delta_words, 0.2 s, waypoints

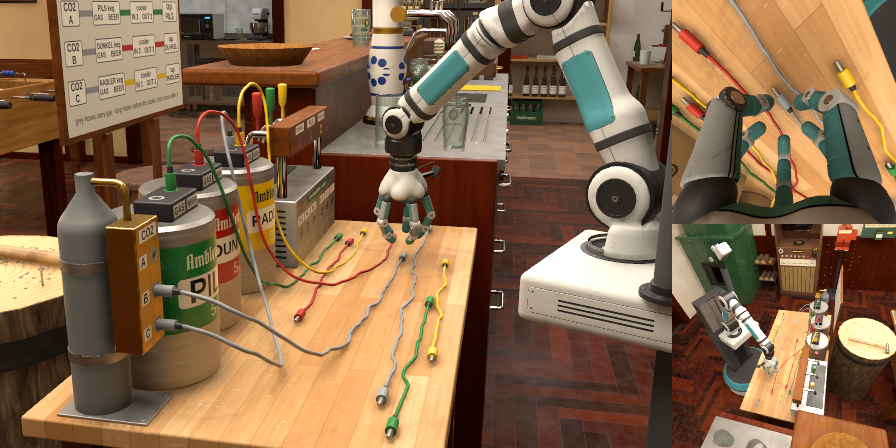R 147 480 1648, 3 99 11, -27 12 -96, 49, tips 0 -33 147, 31 -10 147, 19 26 147, -19 26 147, -31 -10 147. Base. Camera 547, 0 27 96, 100 0 0

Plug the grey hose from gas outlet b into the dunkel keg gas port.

R down 11 away 1 tipaway 0 close 1t500500500i500500500m499499500r500500500l500500500 B500500500
